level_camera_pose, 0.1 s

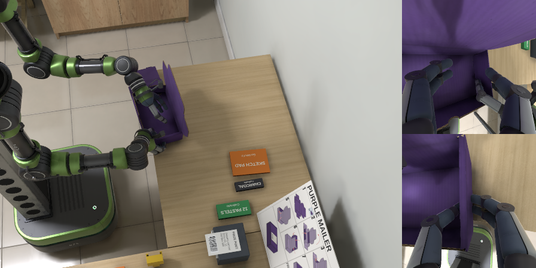R -127 1619 839, 40 84 37, 37 22 -90, 5, tips 0 -13 143, 12 10 145, -12 10 145. L -113 1545 924, 57 79 -25, 13 -38 -91, 60, tips 0 39 145, 12 -38 147, -12 -38 147. Base. Camera 2434, 2 88 48, 100 -2 0
R468905460540584537537522410005t500500500i500500500m500500500 L472886481557579475513462409060t500500500i500500500m500500500 B500500500

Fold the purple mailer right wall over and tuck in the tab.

R468905460540583537537523410000t500516492i500488495m500487494 L476891474555579473505464407060m500499500
